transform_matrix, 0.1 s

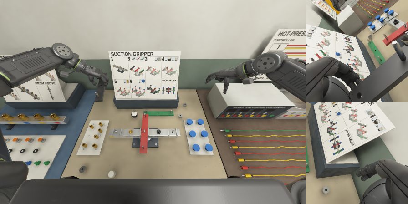R 509 -328 282, 0 1 -100, 77 64 1, 81, tips 13 -11 103, 20 89 104, 5 90 105, -9 34 56, -18 33 50. L 549 283 259, 0 1 -100, -17 99 1, 30, tips 12 -17 104, 19 -60 105, 4 -60 105, -8 -35 47, -18 -35 43. Base. Head 0 52. Camera 124 -7 649, 61 0 -79, 0 -100 0
right matrix: -0.641 0.768 0.004 0.509 0.768 0.641 0.008 -0.328 0.004 0.008 -1.000 0.282; gripper: 0.081; thumb: 0.013 -0.011 0.103; index: 0.020 0.089 0.104; middle: 0.005 0.090 0.105; ring: -0.009 0.034 0.056; little: -0.018 0.033 0.050
left matrix: -0.986 -0.168 0.000 0.549 -0.168 0.986 0.007 0.283 -0.001 0.007 -1.000 0.259; gripper: 0.030; thumb: 0.012 -0.017 0.104; index: 0.019 -0.060 0.105; middle: 0.004 -0.060 0.105; ring: -0.008 -0.035 0.047; little: -0.018 -0.035 0.043
base: 0.000 0.000 0.000
head: -0.002 0.909

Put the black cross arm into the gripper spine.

right matrix: -0.641 0.768 0.002 0.512 0.768 0.641 0.006 -0.326 0.003 0.005 -1.000 0.282; thumb: 0.013 -0.010 0.103; little: -0.018 0.033 0.051
left matrix: -0.986 -0.168 -0.001 0.551 -0.168 0.986 0.000 0.285 0.001 0.000 -1.000 0.257; gripper: 0.015; thumb: 0.014 -0.046 0.094; index: 0.018 -0.045 0.101; middle: 0.004 -0.045 0.100
base: -0.013 -0.018 0.000
head: 0.001 0.907
